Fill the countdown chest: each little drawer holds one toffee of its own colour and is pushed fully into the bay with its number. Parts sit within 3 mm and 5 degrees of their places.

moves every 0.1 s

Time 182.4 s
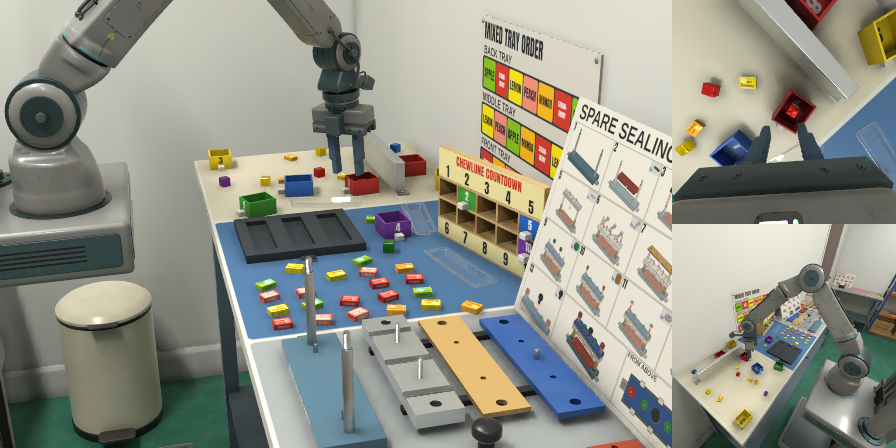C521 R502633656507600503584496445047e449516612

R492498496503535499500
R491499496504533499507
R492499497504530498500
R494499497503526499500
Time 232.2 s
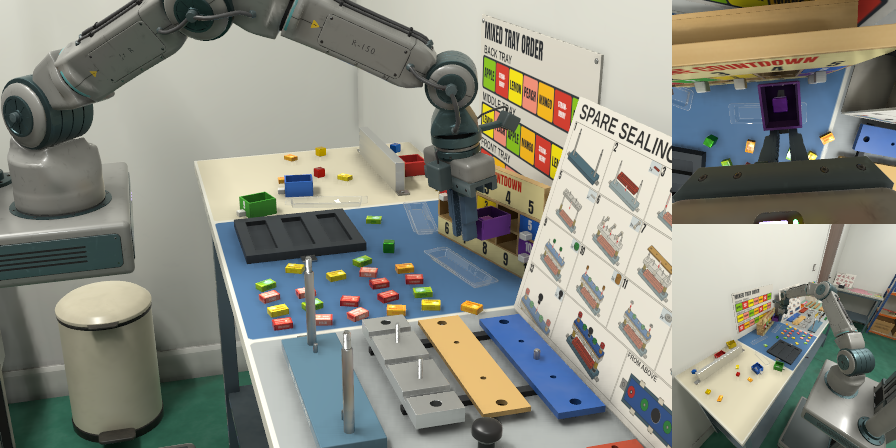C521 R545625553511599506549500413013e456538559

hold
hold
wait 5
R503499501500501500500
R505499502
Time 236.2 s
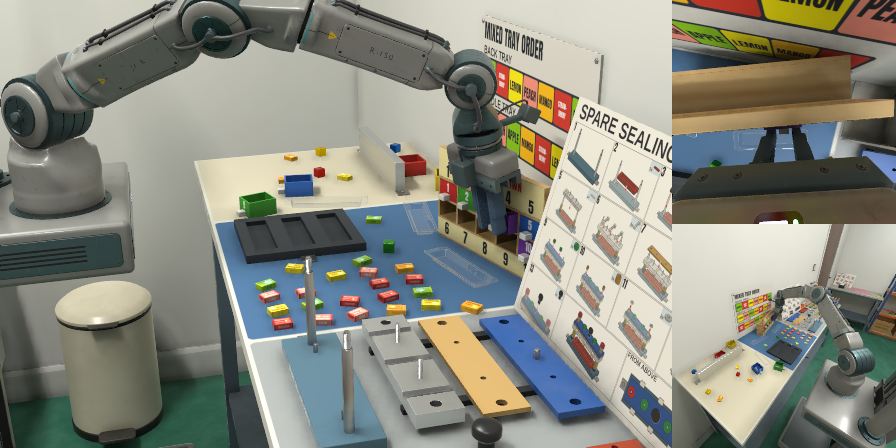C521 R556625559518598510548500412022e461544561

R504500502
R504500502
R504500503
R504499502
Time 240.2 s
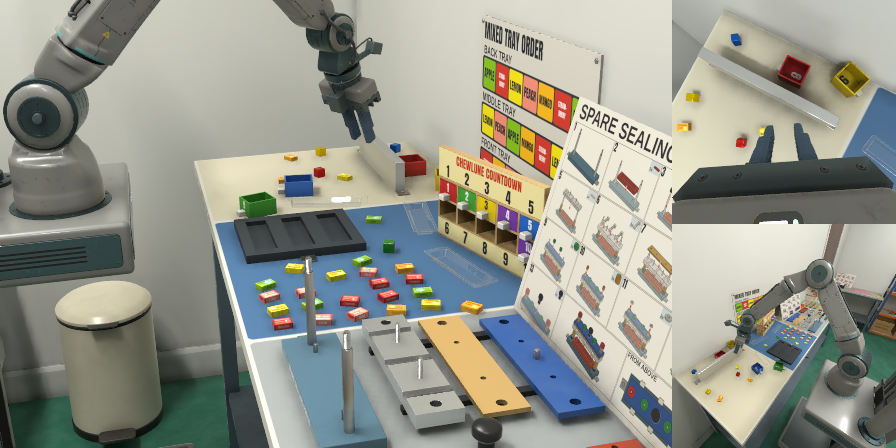C521 R510621672524593527572501430028e445513608

R520500563501497498500e520525534
R528500561501497498500e523531533
R533501558
R534504557501499499500
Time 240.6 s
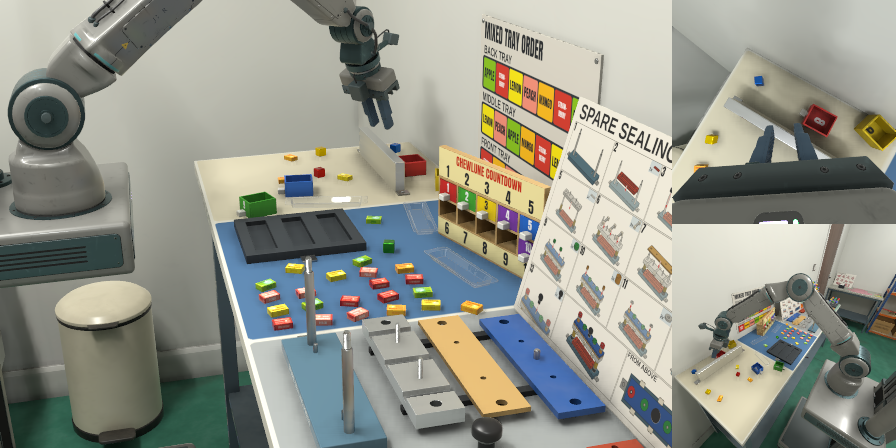C521 R522621700525593529575501433028e454525623

R530508558501498499500
R521514553501498498500
R513518545501498498500
R505517533
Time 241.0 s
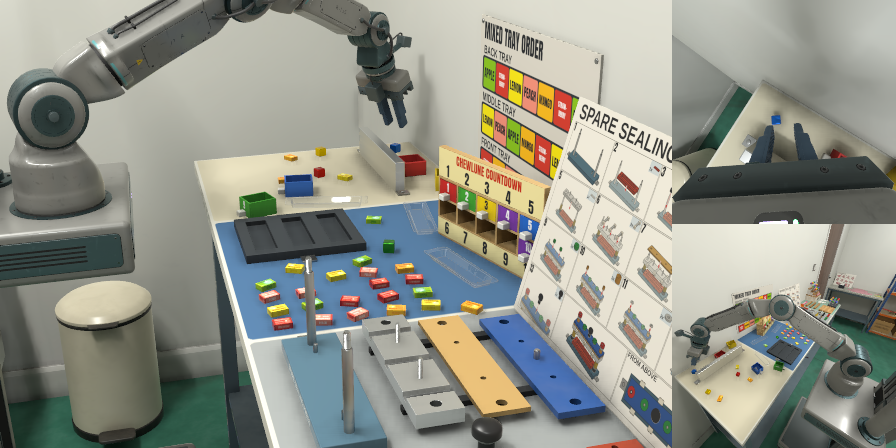C521 R529627721525592530576500436028e459543639

R503513521501499498500
R501507510
R500502503
hold
hold
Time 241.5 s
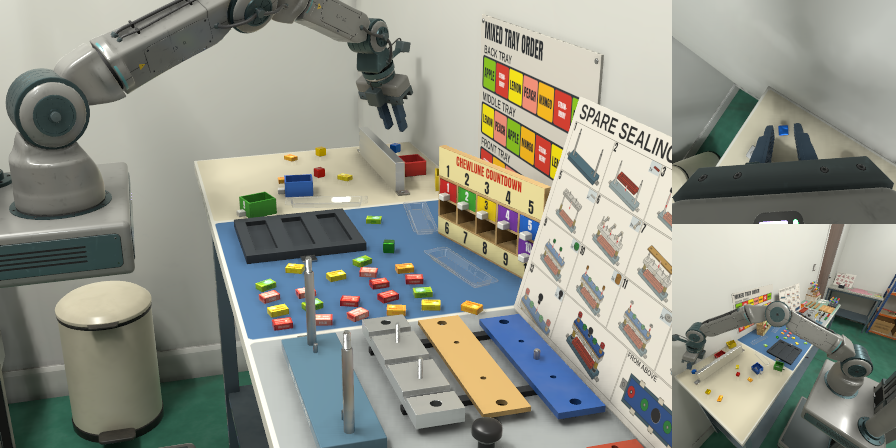C521 R529630725526591531577500436028e459549643

hold
R500500500
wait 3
R498513499
R496525499
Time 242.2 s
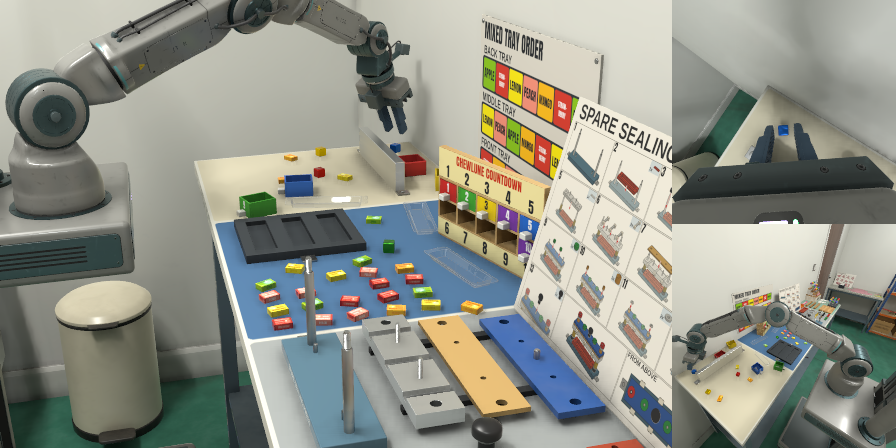C521 R529633725526591531577500436028e460549643

R496528500
R499520500
R500511499
hold
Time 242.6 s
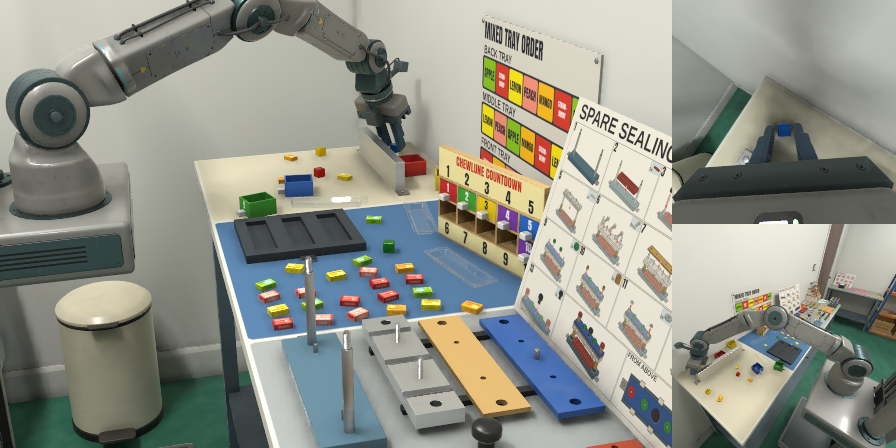C521 R529640725526591531577500436028e460553644

R500500500
R500500500500500501485
hold
hold
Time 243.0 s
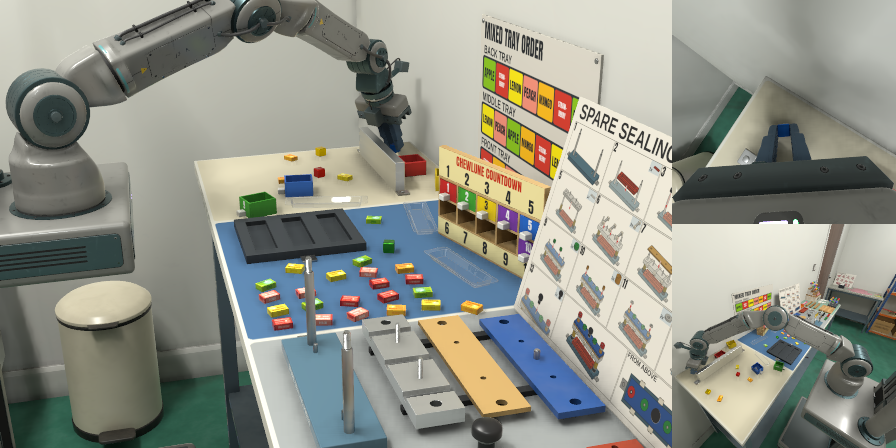C521 R528640725525592531577500436017e461553644

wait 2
R500500500500500499495
hold
R499500500500500500500
hold
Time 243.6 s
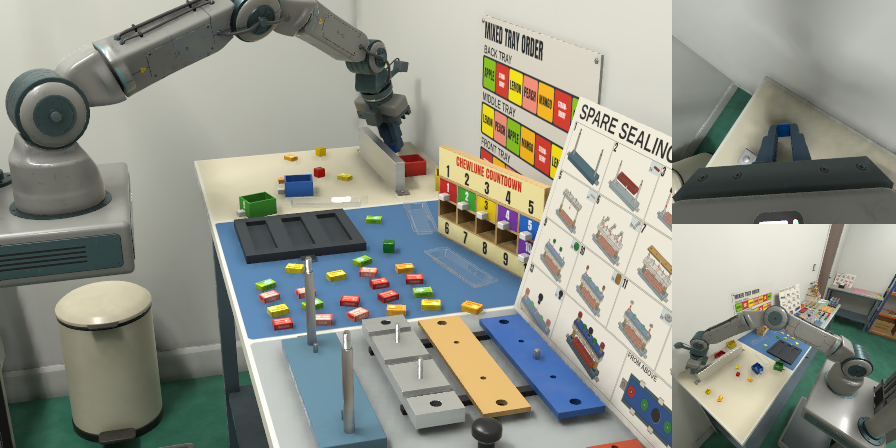C521 R528640725526591531577500436017e460553645

R500498499
R500487499
R499474498
R493463490500497500500
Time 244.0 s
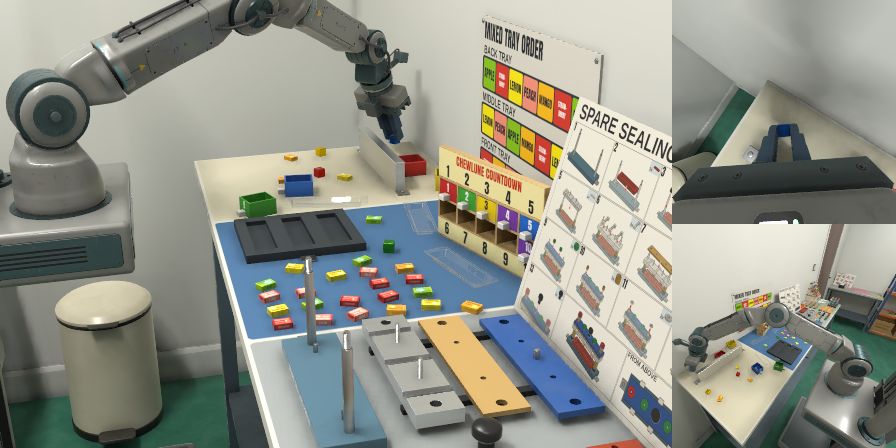C521 R528633724526591531577500436017e460550644

R485460480499493501500
R476463468499489501500
R469471460498486501500
R463482454498484501500e492460449
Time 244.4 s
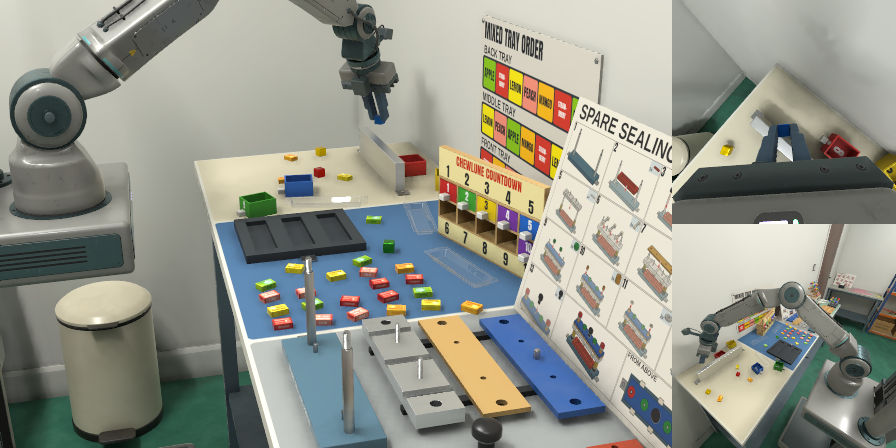C521 R518620711521592533586499449017e456532630

R461491450499483502500e492467447
R460497448499483502500e491473447
R459499449499482501500
R459500449500482501500
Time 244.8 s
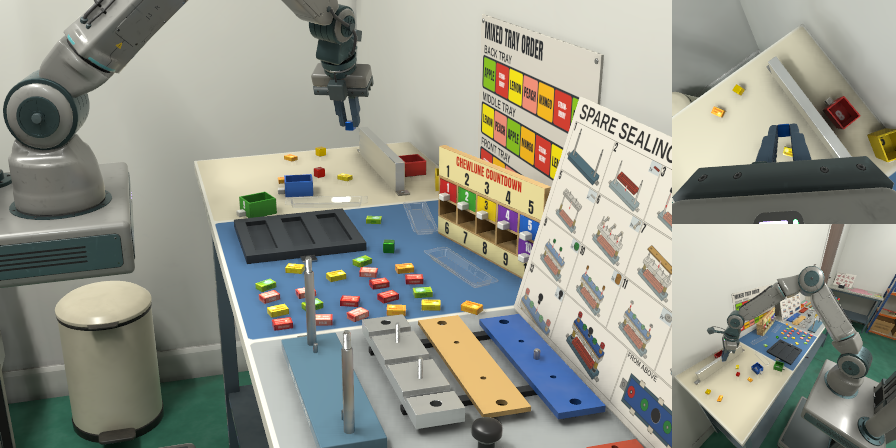C521 R502618689511593536596499472017e452520609

R460501449501482501500
R460505449501483501500
R461509451501483501500
R466513457501485501500
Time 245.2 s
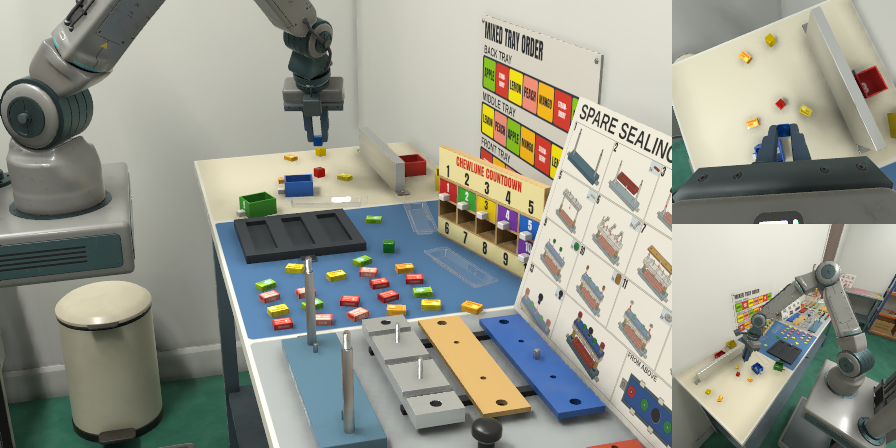C521 R486621669502592539600500495017e447515588

R472516465502487500500
R480515475502491500500
R486512483501494500500
R493507492
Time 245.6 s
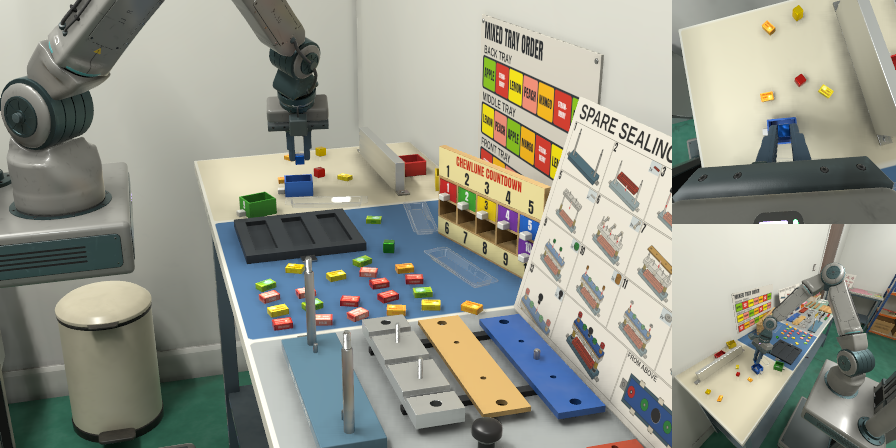C521 R479626659497591541600500507017e446516577

hold
R500500500
hold
hold
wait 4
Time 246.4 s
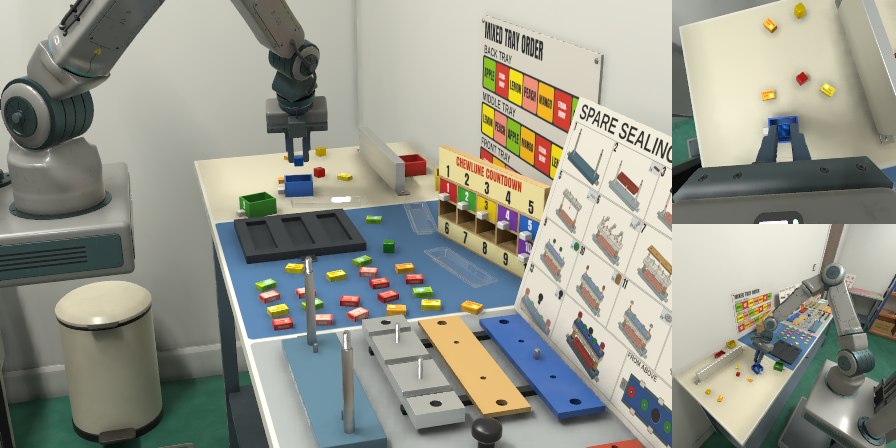C521 R479626659497591541600500507017e446516576

R499510499500499500500
R498519499
R499526499
R499526500
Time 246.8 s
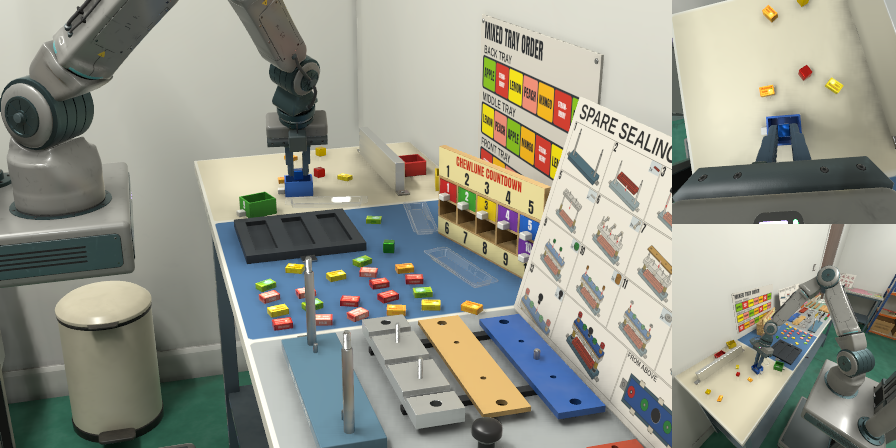C521 R479634658496591541600500508017e450519577

R500521500
R500514500
R500506499
R500502500500500500510
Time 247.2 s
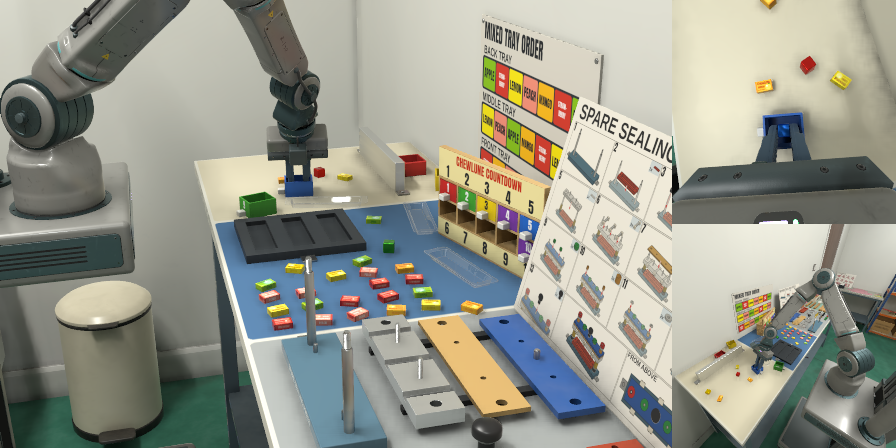C521 R478639658497591541600500508017e453522580

R500501500500500500505
hold
hold
hold
hold
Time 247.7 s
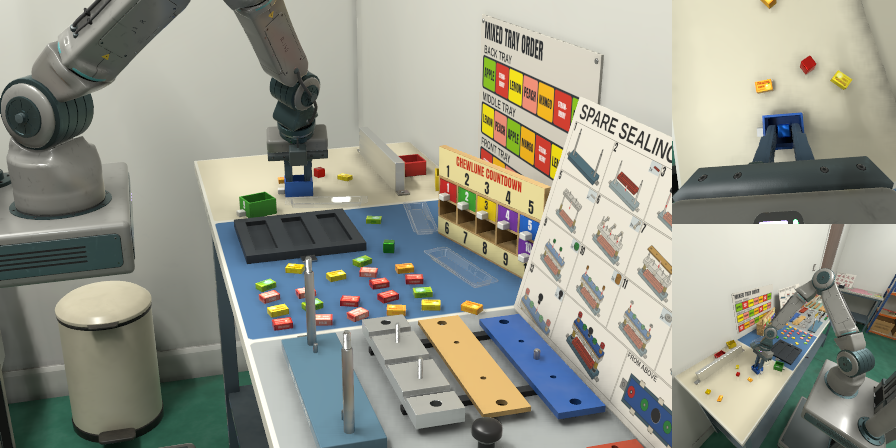C521 R478640658497591541600500508022e453523580

R499488500499502501500
R499478500498505501500
R496479500496513503500
R494489499494523505500
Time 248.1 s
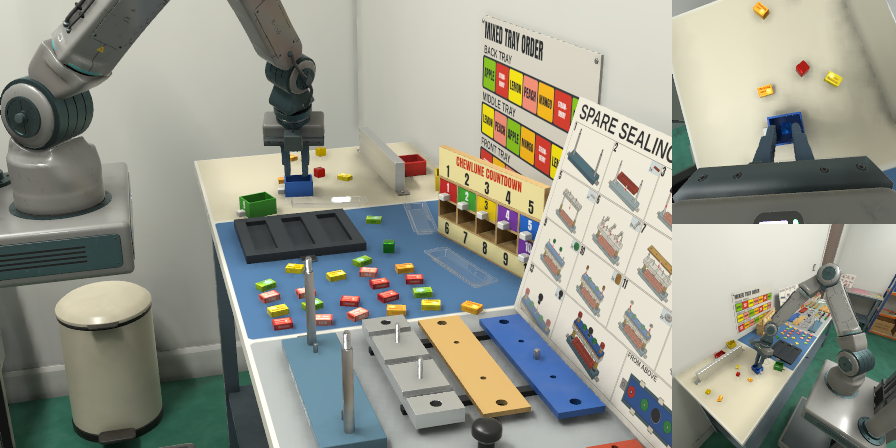C521 R477633658499593537600503495022e448517582

R492496500493530507500
R490498500492534507517
R491499499492536505500
R491499499493536504506
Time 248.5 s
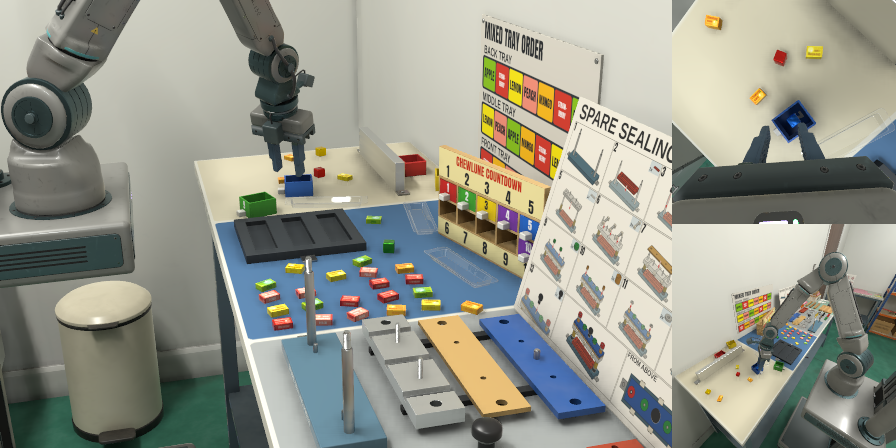C521 R474632658507597525585508448045e438507598

R490499499494536503500
R490499499494537502505
R490499500495537501500
R491499500496536499505
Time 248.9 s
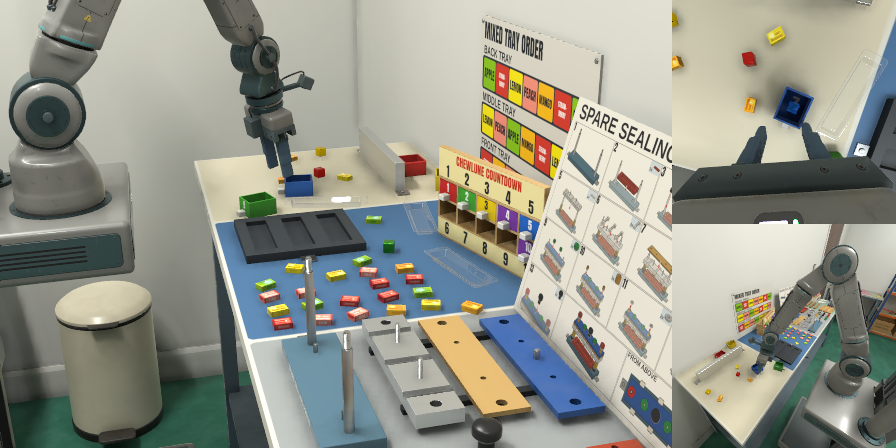C521 R470632658514598513547505412055e427501615

R491499498497533499500
R492499499497528498500e480497525
R494500500498521498500
R497500500499515498500
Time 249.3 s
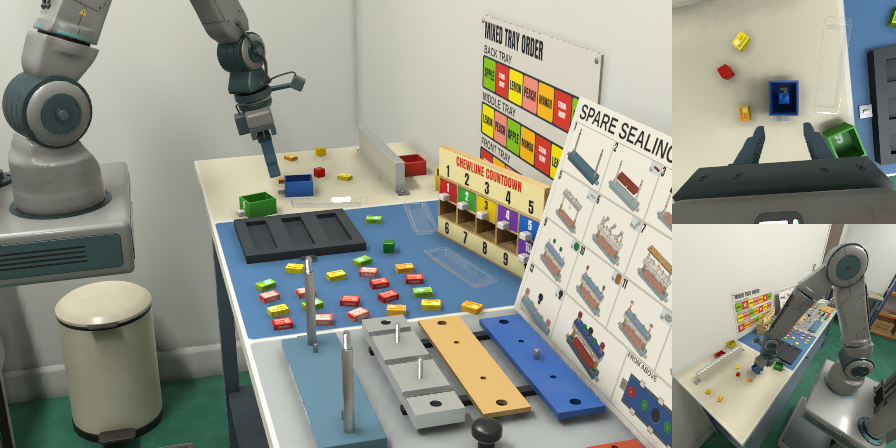C521 R467632657520598504515501401055e418500626

R498500500499508499500
hold
hold
hold
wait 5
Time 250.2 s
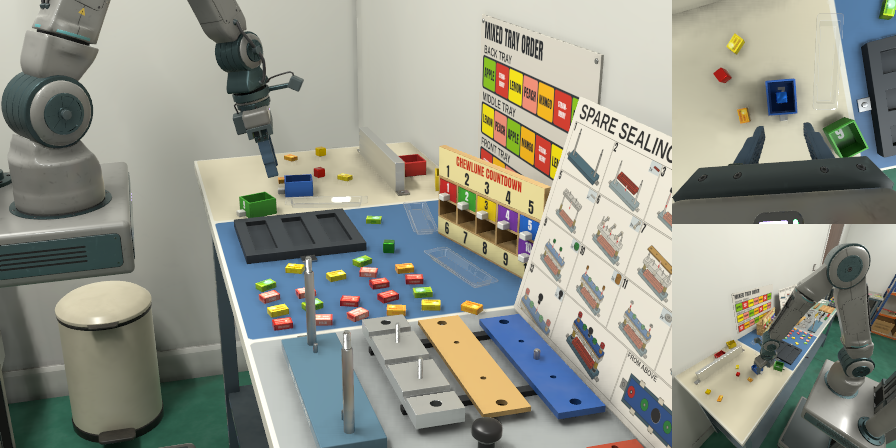C521 R467632657521598501508500400055e416500628

R502508500500500500470
R503516500
R504522500
R504521500
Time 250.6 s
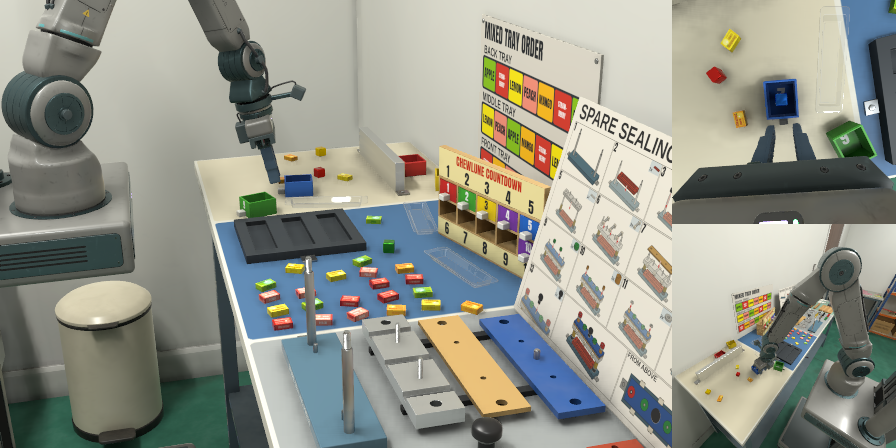C521 R468637657521598501508500400025e420503632

R504517500
R503511501
R501505501
R500501500
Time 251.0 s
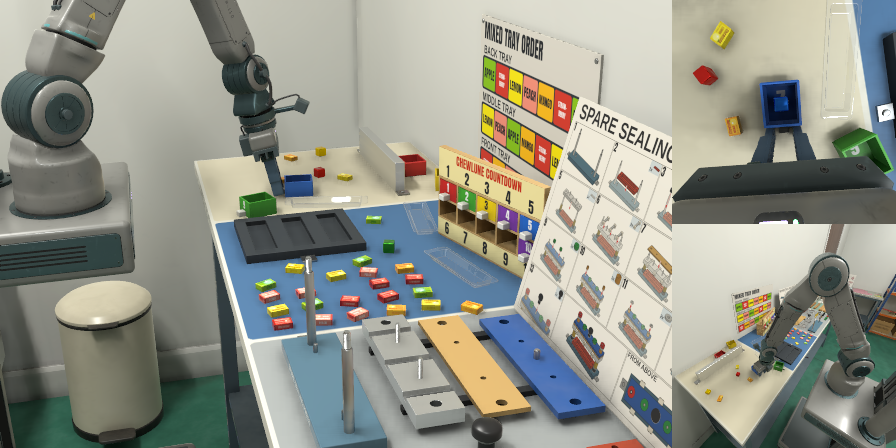C521 R469642658521598501508500400025e423506636

hold
R500500499500500500495
hold
R500500500
hold
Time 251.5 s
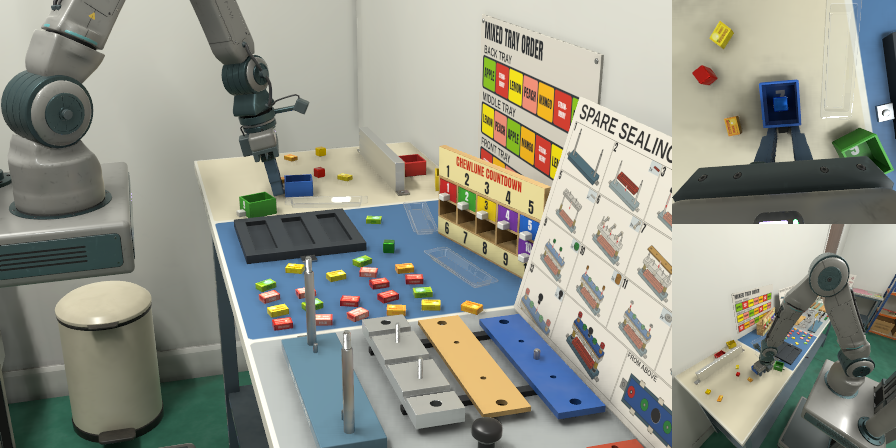C521 R469642657521598501508500400020e423506636

R500500500500500500497
hold
R500500500500500500496
hold
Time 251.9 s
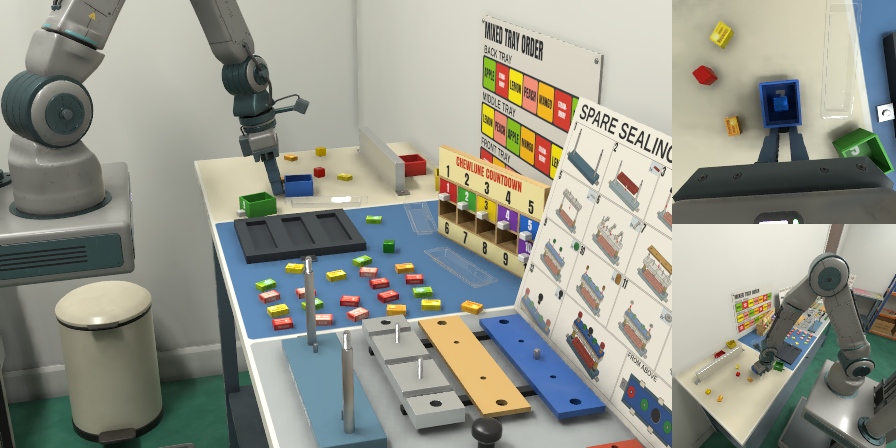C521 R469642658521598501508500400014e423506636

R500500500500500500493
hold
hold
hold
R500494500
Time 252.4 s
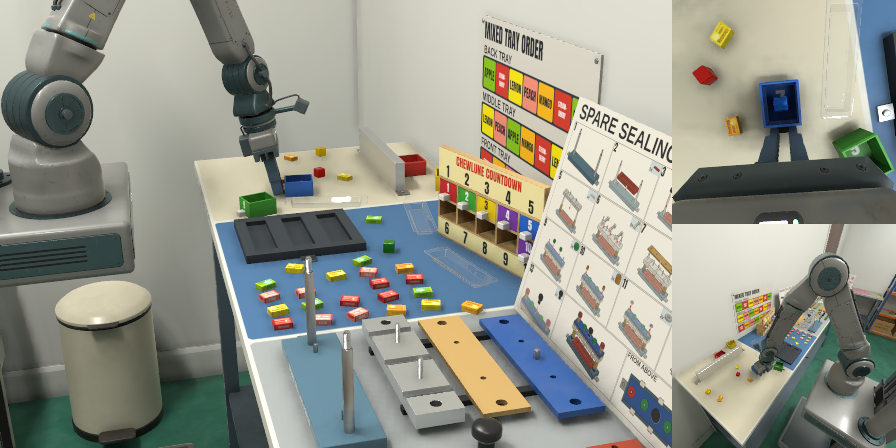C521 R469642658521598501508500400013e423506636

R500488500
R500481499
R502477496
R508474487500499500500
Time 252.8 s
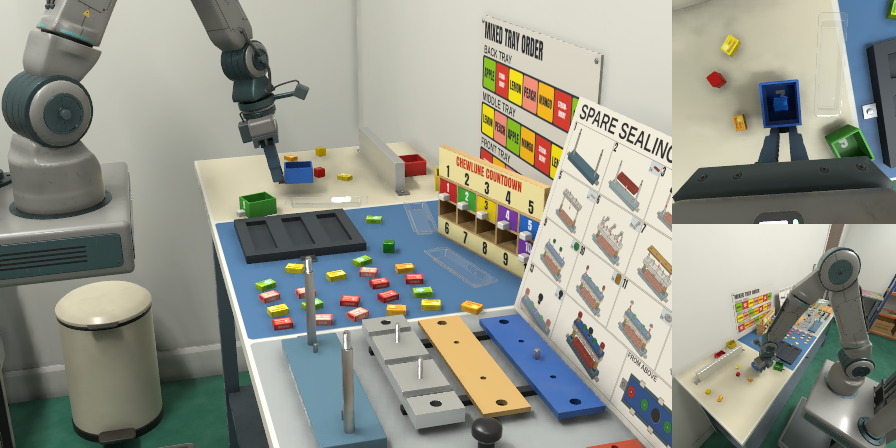C521 R469634656521598501508500400013e420503631

R514475478500497500500
R518480471500496500500
R520486468500496500500
R520491469500496500500
